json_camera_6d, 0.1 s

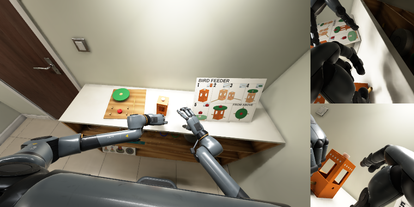R 167 94 683, -35 -18 92, -28 -92 -29, 95, tips 17 -9 123, 29 102 125, 6 103 124, -18 103 121. L 29 113 742, 16 5 99, -99 5 16, 12, tips 17 -26 108, 26 -66 109, 6 -44 75, -13 -41 66. Head 7 52. Camera 692, 0 -62 -78
{"right": {"position": [0.167, 0.094, 0.683], "rotation": [-0.891, 0.363, -0.274, -0.285, -0.915, -0.285], "gripper": 0.095, "thumb": [0.017, -0.009, 0.123], "index": [0.029, 0.102, 0.125], "middle": [0.006, 0.103, 0.124], "ring": [-0.018, 0.103, 0.121]}, "left": {"position": [0.029, 0.113, 0.742], "rotation": [0.042, 0.998, -0.053, -0.986, 0.050, 0.162], "gripper": 0.012, "thumb": [0.017, -0.026, 0.108], "index": [0.026, -0.066, 0.109], "middle": [0.006, -0.044, 0.075], "ring": [-0.013, -0.041, 0.066]}, "head": [0.122, 0.900]}

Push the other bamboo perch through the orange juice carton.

{"right": {"position": [0.167, 0.094, 0.683], "rotation": [-0.891, 0.362, -0.273, -0.285, -0.915, -0.285], "gripper": 0.096, "thumb": [0.017, -0.009, 0.123], "index": [0.028, 0.102, 0.125], "middle": [0.006, 0.103, 0.124], "ring": [-0.018, 0.103, 0.120]}, "left": {"position": [0.018, 0.110, 0.713], "rotation": [0.052, 0.997, -0.058, -0.985, 0.061, 0.160], "gripper": 0.012, "thumb": [0.017, -0.026, 0.108], "index": [0.026, -0.066, 0.109], "middle": [0.006, -0.044, 0.075], "ring": [-0.013, -0.040, 0.066]}, "head": [0.121, 0.900]}
